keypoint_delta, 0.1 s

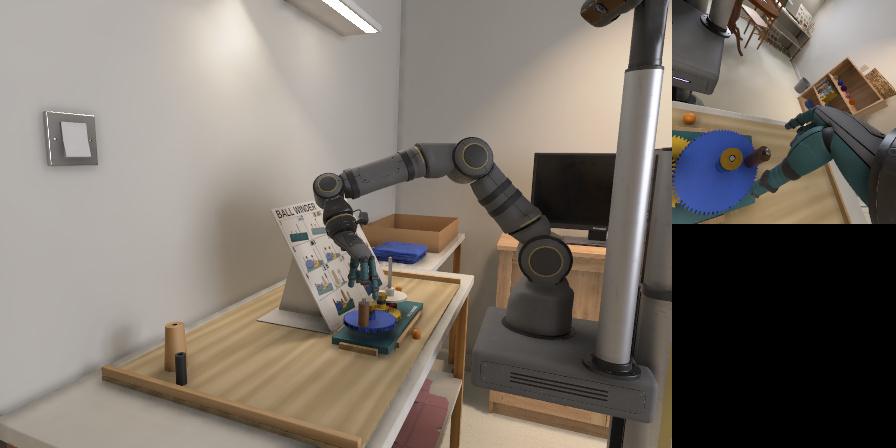R 55 258 840, 6 100 0, 43 -3 -90, 58, tips 13 -9 104, 14 87 104, 5 37 67. Base. Camera 391, 0 15 99, 100 -1 0

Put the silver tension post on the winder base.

R500500500498500504502500496t500498500i500501499m500500495 B500500500
